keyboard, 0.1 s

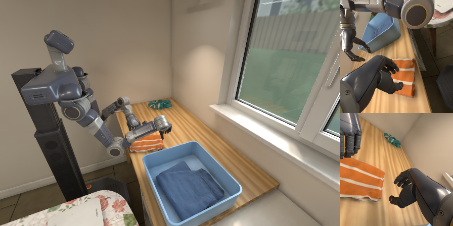R -45 620 869, 2 98 17, 12 -17 98, 38, tips 15 20 124, 21 73 126, 4 73 125, -12 74 122, -27 75 109. L -264 647 924, -3 100 4, -68 -5 73, 34, tips 15 -22 125, 21 -72 125, 4 -71 126, -13 -71 121, -27 -74 110. Base. Camera 1542, 0 46 89, 100 0 0

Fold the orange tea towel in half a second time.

R> a3 f1 x2 thumb 0 3 0 index 0 -3 0 middle 0 -1 0 ring 0 -2 0 little 0 -2 0 L> d1 f1 thumb 0 2 0 middle 0 -1 0 ring 0 -2 0 little 0 -2 0
